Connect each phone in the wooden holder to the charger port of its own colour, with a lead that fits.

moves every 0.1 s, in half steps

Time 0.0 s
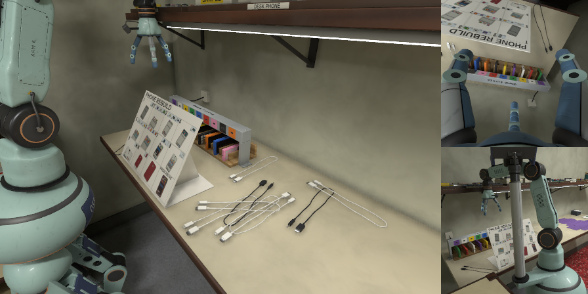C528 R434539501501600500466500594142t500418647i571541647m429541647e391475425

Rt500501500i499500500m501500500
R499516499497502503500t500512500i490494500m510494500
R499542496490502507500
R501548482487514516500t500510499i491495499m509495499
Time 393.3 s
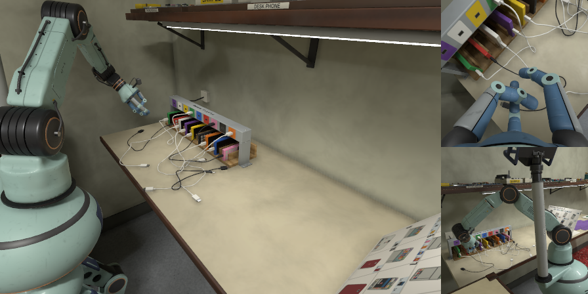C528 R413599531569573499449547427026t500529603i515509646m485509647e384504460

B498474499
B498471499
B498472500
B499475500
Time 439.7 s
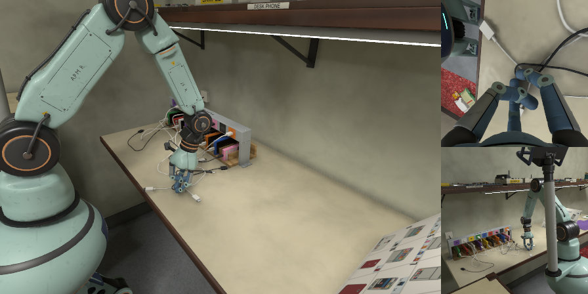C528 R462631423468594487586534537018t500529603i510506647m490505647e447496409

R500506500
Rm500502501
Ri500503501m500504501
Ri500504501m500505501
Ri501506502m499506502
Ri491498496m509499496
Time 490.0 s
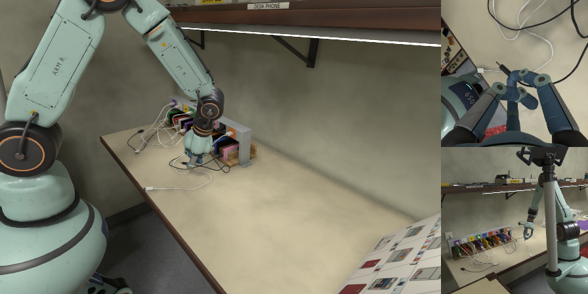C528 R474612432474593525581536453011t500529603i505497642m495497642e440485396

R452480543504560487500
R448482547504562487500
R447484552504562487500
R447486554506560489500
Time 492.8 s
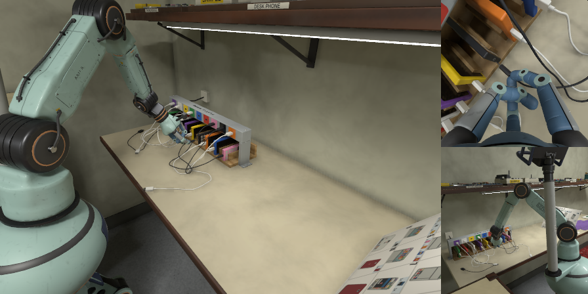C528 R464624496561579511446551433011t500529603i505497642m495497642e418502440

R510502507501502499500
R506504506
R503506506
R501506504
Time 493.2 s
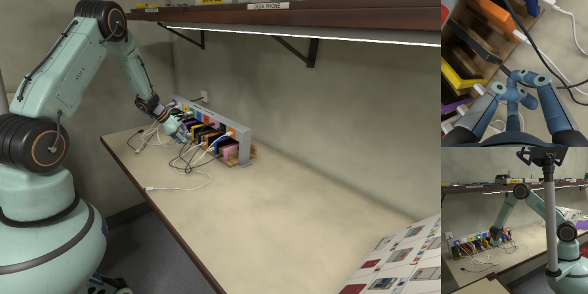C528 R465625497561578511446552434011t500529603i505497642m495497642e418504441

R503504503
R503504503
R503504503
R503504503m514498491
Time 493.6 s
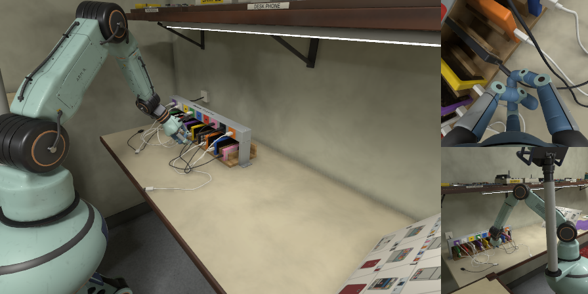C528 R465625498561578511446552434011t500529603i505497642m495497642e419505442

R503500503
R503498503
R504496504
R506498506
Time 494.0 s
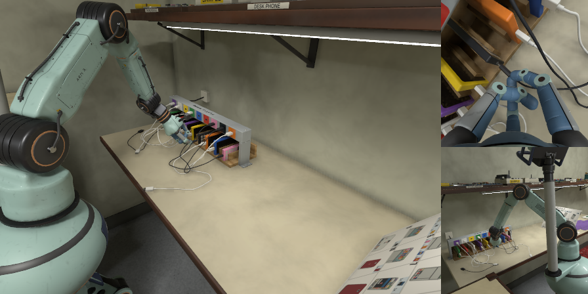C528 R466625498561578511446552434011t500529603i505497642m495497642e419505442

R507498504
R507498504
hold
hold
hold
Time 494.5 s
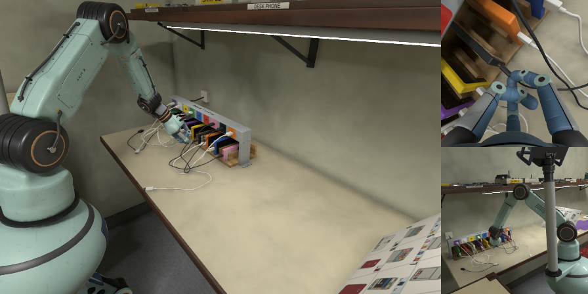C528 R467625499561578511446552434011t500529603i505498642m495498642e419505442

R503502506
R506504508
R509502508
R513500510
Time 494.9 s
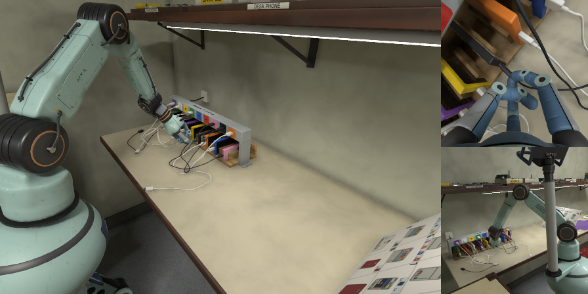C528 R467625499561578511446552434010t500529603i505499642m495499642e419506443

R514500511
R516502513
R519502515
R519502515
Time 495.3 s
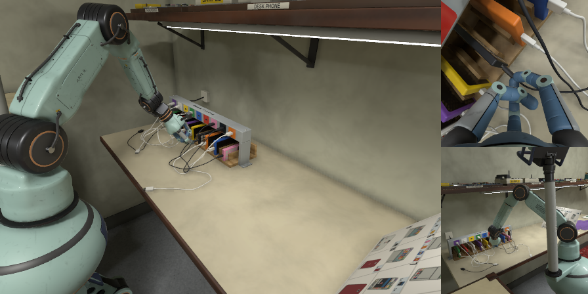C528 R468624500561578511446552434011t500529603i505504643m495503643e420506443

R516504513
R511508508
R509508506
R507508504
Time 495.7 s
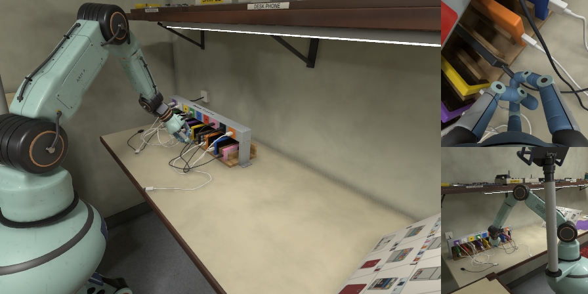C528 R468625500561578511445552434011t500529603i505503642m495503643e420506443

R507506504
R509506506
hold
hold
R514504511
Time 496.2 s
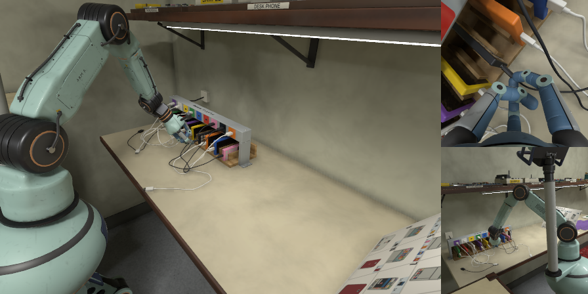C528 R468625500561578511446552434010t500529603i505502642m495501642e420506443

R517504514
R517504514
hold
hold
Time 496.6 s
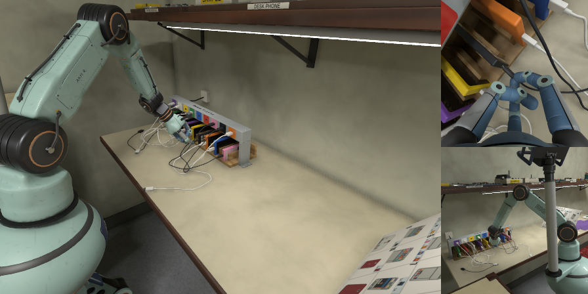C528 R468625500561578511445551434012t500529603i505504642m495503643e420506443

R517506514
R520504517
hold
hold
